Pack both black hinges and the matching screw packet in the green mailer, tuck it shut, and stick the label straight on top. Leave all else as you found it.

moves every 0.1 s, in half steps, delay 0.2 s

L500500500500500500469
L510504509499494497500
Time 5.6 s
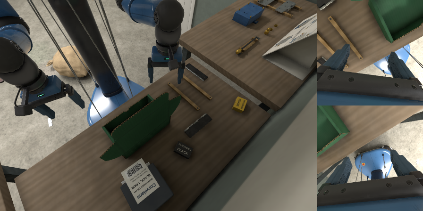C561 R420615312511599495406509467094e368581377 L503617344497599487400497502094e467580419

L527510526496484494500
L551520550490472493500
L575530573487458489500
L588534585483450486500
L593534591480448485500
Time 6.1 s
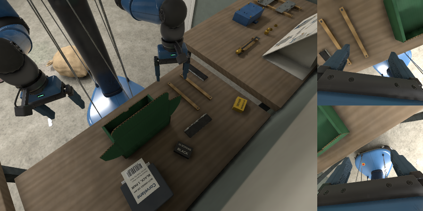C561 R420615312511599495406509467094e368581377 L512620352503598482401501486094e465581424

L592534593476448488500
L590536592474450489500
L573530578476458488500
L553520557484470491500
L531512533491484495500
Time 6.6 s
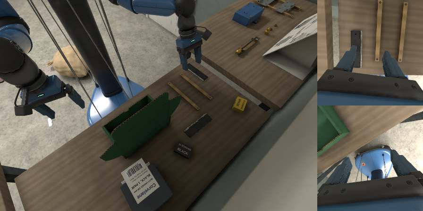C561 R420615312511599495406509467094e368581377 L536630377525591468419501442063e454581436

L512504514497494497500
hold
hold
L501502498500500500500
L502514494
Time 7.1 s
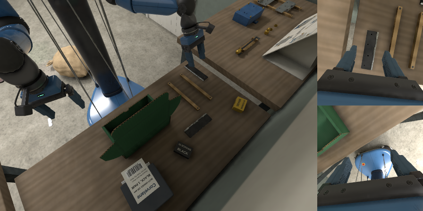C561 R420615312511599495406509467094e368581377 L541632383532588465425500433063e450580436

L506528489
L511544485
L514554483
L510546489
L504532495
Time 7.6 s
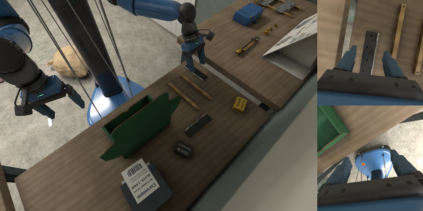C561 R420615312511599495406509467094e368581377 L543640380531588465425500433063e452581435

L501516498
hold
L500504500500500500461
hold
hold
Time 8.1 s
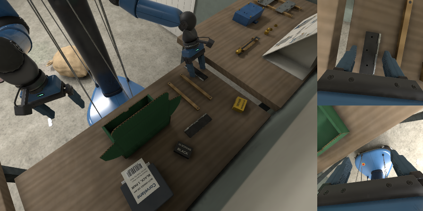C561 R420615312511599495406509467094e368581377 L544645379532588465425500433063e455581434

hold
hold
hold
hold
hold
L499484497500502500500
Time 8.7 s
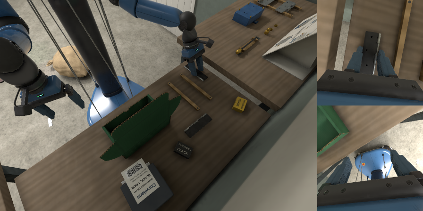C561 R420615312511599495406509467094e368581377 L544645379531588465425500433037e455581434

L492464491502506501500
L472448470506518502500
L447444449510534503500
L426450430509546505500
L417460419509552505500
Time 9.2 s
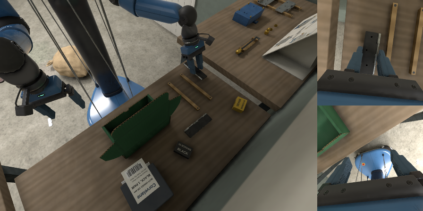C561 R420615312511599495406509467094e368581377 L540637375527590465419501441037e454581435

L414464413506556506500
L413464413504558508500
L412466415500558506500
L412468415499558504500
L410476414498558506500
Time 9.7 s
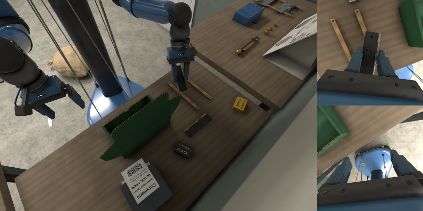C561 R420615312511599495406509467094e368581377 L517627352504593463401500488037e459581432

L408484414496558505500
L409492412494558504500
L409498412492558504500
L412504415491558503500
L416508420488554505500
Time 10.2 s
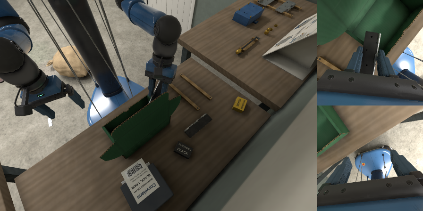C561 R420615312511599495406509467094e368581377 L493623328481592465409497542037e467580420

L436506439490542505500
L459502459493528502500
L480498479496512501500
L493498496497504501500
hold
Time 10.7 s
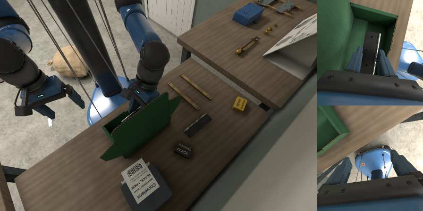C561 R420615312511599495406509467094e368581377 L476625311466589468432500573037e469577405

hold
L496510492
L492526485
L490546480
L489562482
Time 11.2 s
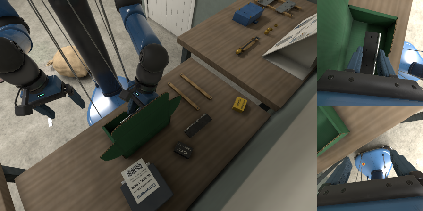C561 R420615312511599495406509467094e368581377 L475626310465588468432500574037e470576405

L494562487
L497556495
L498542499
L500526500500500500515
L500512500
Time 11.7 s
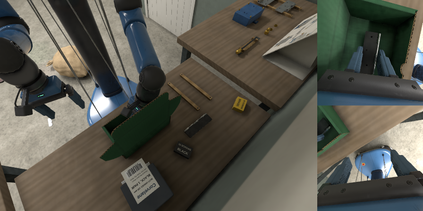C561 R420615312511599495406509467094e368581377 L473642306465588468432500574037e470575400

hold
hold
hold
L499502502
hold
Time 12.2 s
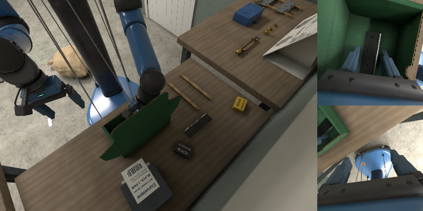C561 R420615312511599495406509467094e368581377 L473645306465588468432500574052e470574399

hold
R500498500501514498460 L501482503500498500511
R501498498504534495460 L504458506
R503500499507558490460 L513428517497500497500
R503498499510578489500 L527410534494500494500
R501498498513586487500 L549422556492500493500
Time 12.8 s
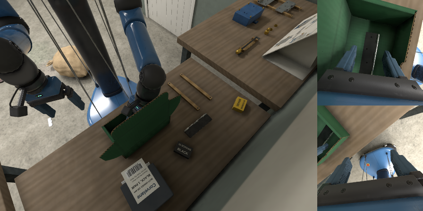C561 R420615312513599495402512485094e368581377 L474638307466588468432500573063e470575401

R503498499515588486465 L568446575492500493500
R503498499515590486500 L581470581495498496500
R503498499517590487500 L592488578
R503500497519590485500 L604500563505500504500
R503500497521588486500 L610504544510500507500
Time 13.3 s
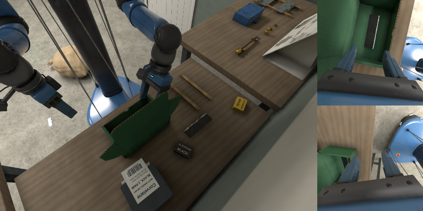C561 R421615312521598494426520564048e367581378 L490622325471588462431509572063e468579416

R503500497522588484500 L605500513510502507500
R503500497524588485500 L597496487507502504500
R501498496526588485500 L570494472504502501500
R501498498526588485500 L541492471
R500498500528586484500 L518494483
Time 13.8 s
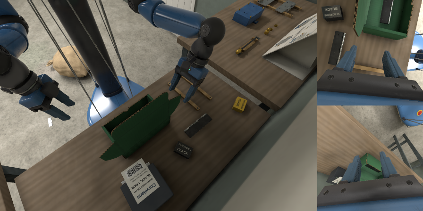C561 R422615311529596494503506600046e365581380 L518622330466588467432501573063e481576409

R501498498530586485500 L506496496
R503498499530586485500
R503498499533586483500
R503498497533586483500 L500500500502500501500
R503500497535584484500
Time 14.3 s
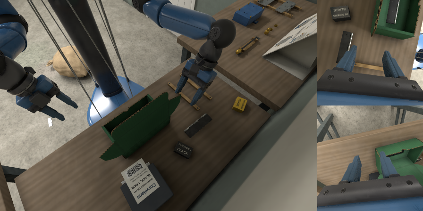C561 R422614310537593493574476563046e364581382 L521621327466588468432501573063e486573404

R503498499537582483500
R501498498539582483500
R501498498539582483500
R503498499541582484500
R503498497541582484500
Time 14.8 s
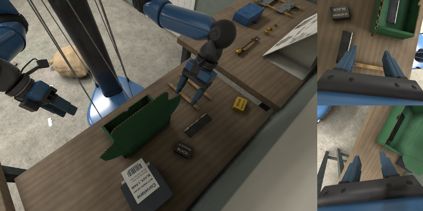C561 R423614309545589492587455480046e364581384 L521621327466588468432500573063e487573404

R503498497543580483500
R503498499545578483500
R501498498545578483500
R501500498545578483500
R501500498545572483500
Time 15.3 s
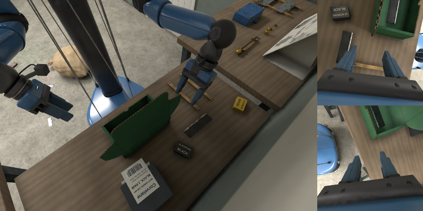C561 R424613309552585492536469412046e363581385 L521621327466588468432500573063e487573404

R503498499536554486500
R501498498524536491500
R500498500
R500500500503504499500
hold
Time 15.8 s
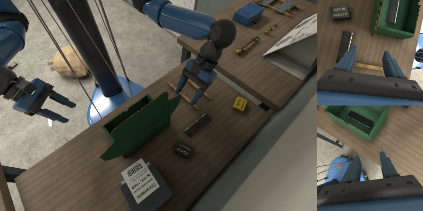C561 R424613308557582491485500401046e363581387 L521621327466588468432500573063e487573404

hold
R500498500
B504500503
B512499509
B520498515
B526498519
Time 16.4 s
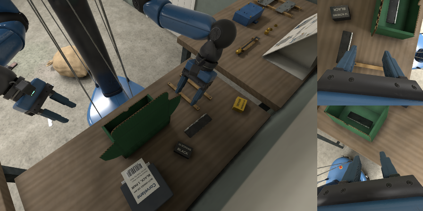C561 R424613308557582491484500401046e363581386 L522621327466588468432500573063e487573404

B530498521
B532498523
B530498522
B526498520
B520499516
